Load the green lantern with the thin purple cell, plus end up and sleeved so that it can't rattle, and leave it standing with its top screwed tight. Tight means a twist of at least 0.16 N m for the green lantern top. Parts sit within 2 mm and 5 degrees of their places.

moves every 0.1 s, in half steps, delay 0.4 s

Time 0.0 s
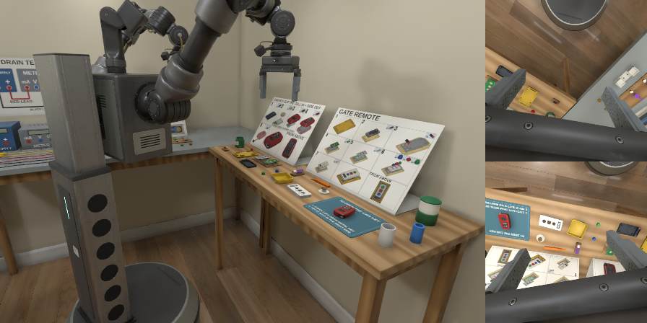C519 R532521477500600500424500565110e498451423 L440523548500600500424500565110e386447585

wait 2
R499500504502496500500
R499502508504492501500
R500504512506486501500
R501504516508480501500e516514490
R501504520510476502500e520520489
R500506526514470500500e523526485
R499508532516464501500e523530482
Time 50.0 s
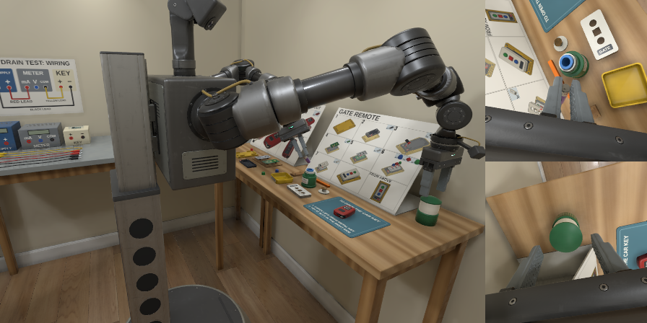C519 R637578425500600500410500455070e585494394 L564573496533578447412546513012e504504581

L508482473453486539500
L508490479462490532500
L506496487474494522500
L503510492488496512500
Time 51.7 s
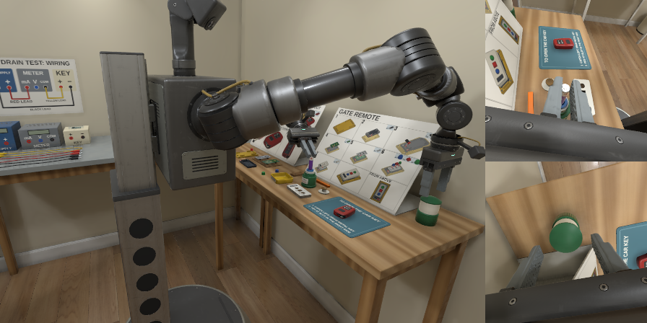C519 R637578425500600500410500455070e585494394 L567572487517550415402500480012e504528584

L500532502
L500528502
L500518500
hold
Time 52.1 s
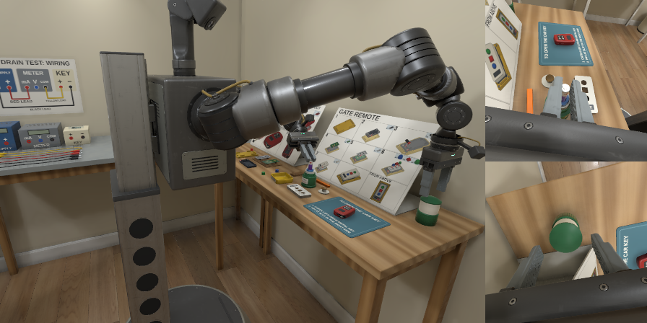C519 R637578425500600500410500455070e585494394 L567577487517550415402500480012e504531583

hold
hold
L498498500500500500512
hold
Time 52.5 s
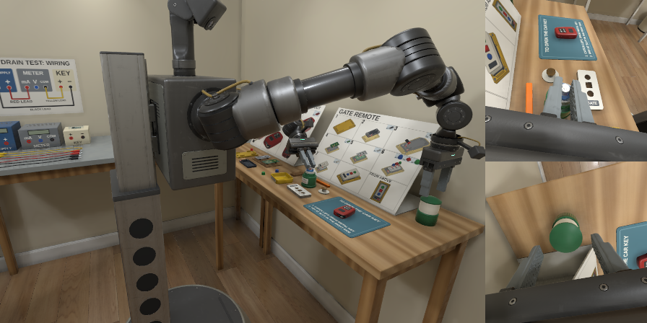C519 R637578425500600500410500455070e585494394 L567582487517550415402500480012e504534583

hold
hold
hold
hold
R500524500 L499482504
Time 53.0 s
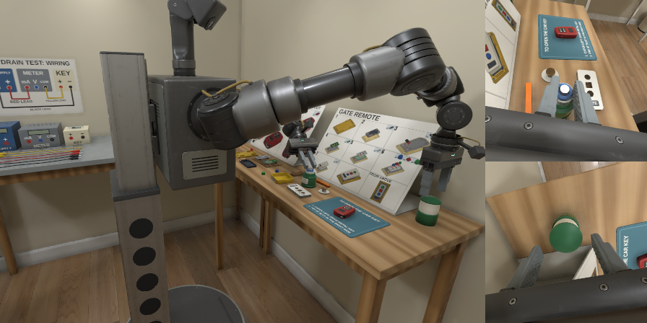C519 R637578425500600500410500455070e585494394 L567582487517550415402500480024e504534583

R500548500 L496466512
R500568498e515552492 L484466536
R500570500e513552492 L470482562
R500562500 L458494584e439478553
R498548502500500498472 L455498590e435482552
R500526500 L458498582
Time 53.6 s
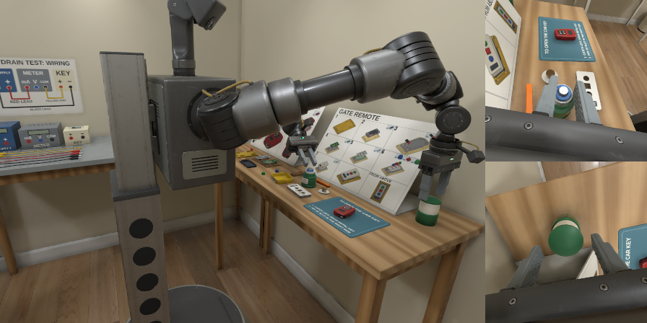C519 R637582425500600500410500455070e586496394 L567579488518550415402500480024e503532584

L467500567
R500500500 L475500551
L482502536
L491502519
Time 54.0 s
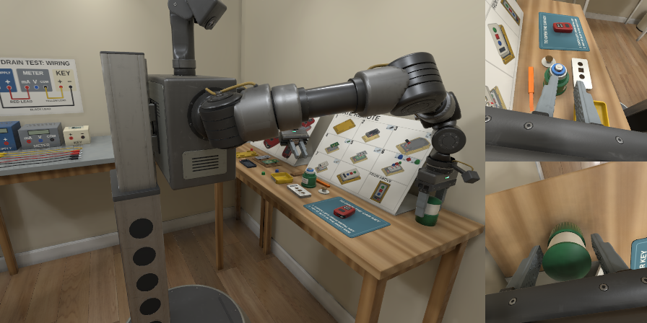C519 R637595425500600500410500456070e588505392 L559576504518550415402500480024e489528595

R500500500
hold
hold
R494478499500498500500
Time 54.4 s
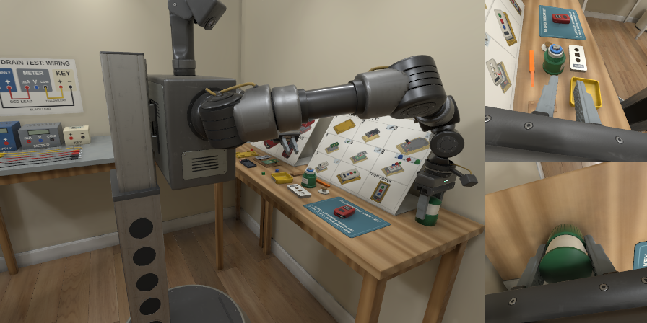C519 R637596425500600500410500456051e588505392 L555576513518549415402500480024e484527599

R482456499500492500500
R448452498500472500500 L498498500
R410466493500450502500
R388478494500436502500
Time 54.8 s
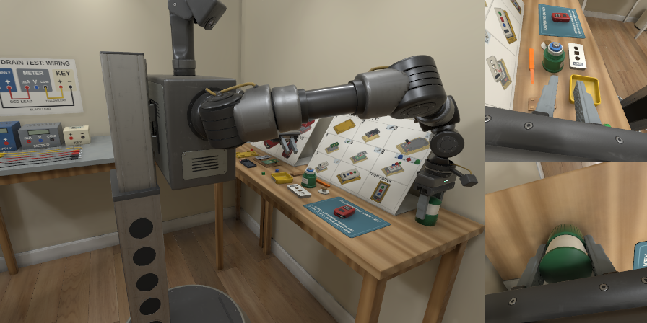C519 R637596425500600500410500456051e588505392 L554576514517550415402500480024e483527599

R381480499500430502500
R379482511500422500500
R379480523500416502500
R380478537500410502500
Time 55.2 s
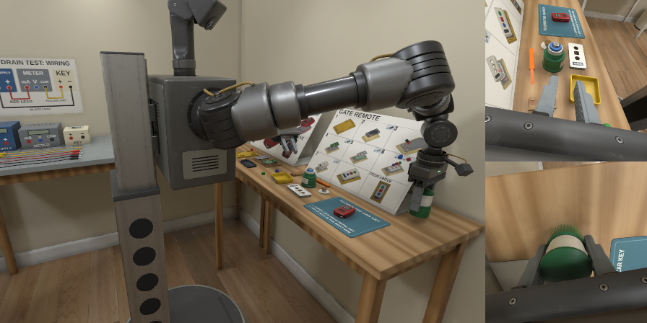C519 R628588424500600500420500441051e585499384 L554576514517550415402500480024e483527599

R389476549500408502500
R397478560500406502500
R405478572500406502500e500464565
R413478583500406502500e498462585
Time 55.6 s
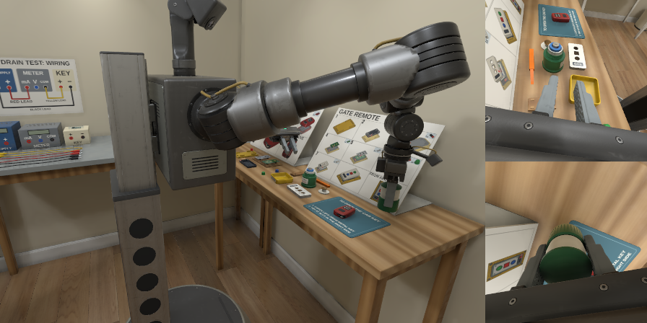C519 R602584427501600500466500406051e581492374 L554576514517550415402500480024e483527599

R422478593500406502500e496464597
R434478605500408502500e495472607
R448478609500410502500e488474611
R461480617500414502500e483478615
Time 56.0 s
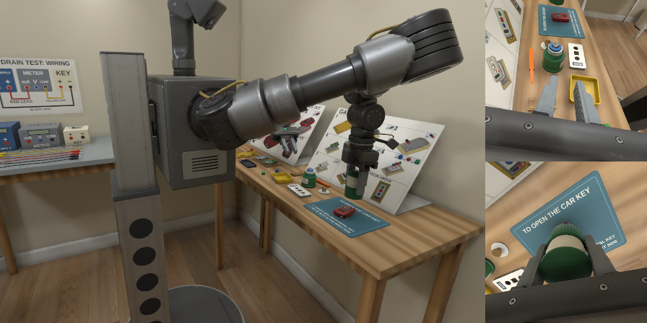C519 R585580437501600500521500402051e580487381 L554576514517550415402500480024e483527599

R472480619502422500500e478482612
R483482617502430500500e472486607
R490484608502438500500
R494492588500450500500
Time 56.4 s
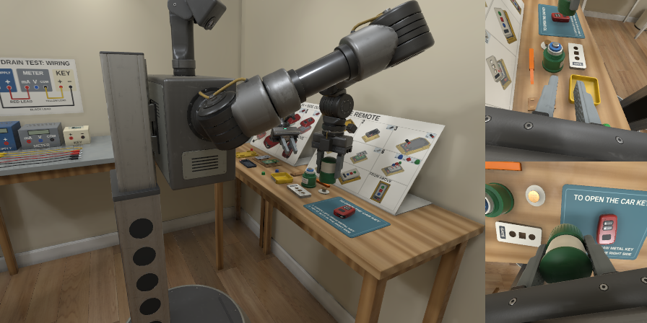C519 R570575459500600499580500439051e578479407 L554576514517550415402500480024e483527599

R496498564502464500500
R498510534502480498500
R500518512
R500516502
